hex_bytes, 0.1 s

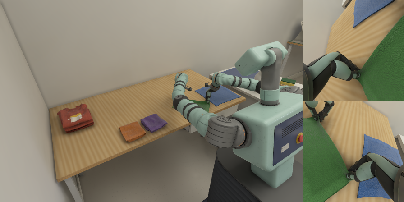R 377 720 1069, -15 91 -38, -5 37 93, 0, tips 14 31 105, 18 42 106, 3 41 105. L 174 720 1135, -24 96 -11, -26 -17 -95, 0, tips 13 -31 105, 18 -42 105, 3 -40 105. Base. Camera 1523, -2 55 84, 100 4 0

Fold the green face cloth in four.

7FF8017F5800800800FFF7E67208738158BE8557FA8948298027FE7F2800800800FFF7E68E087381374085A7FB77382D800800800
